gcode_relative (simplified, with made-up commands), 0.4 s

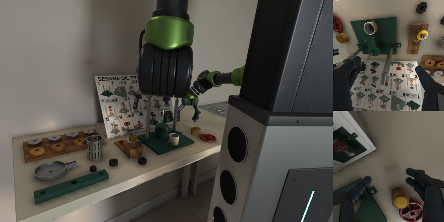R 558 8 877, 14 2 -99, 10 -100 0, 76, tips 0 -47 146, 12 46 147, -12 46 147. L 364 230 1020, 32 -2 -95, -30 95 -12, 120, tips 0 69 146, 12 -68 147, -12 -68 147. Base. Camera -403 313 1242, 93 -18 -31, -17 -98 8

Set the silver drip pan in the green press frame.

T1 G91 G1 X0.0 Y0.0 Z0.0 A0.0 B0.0 C0.0 S76.2
T2 G91 G1 X-5.6 Y87.6 Z18.1 A-1.4 B0.5 C15.3 S119.8
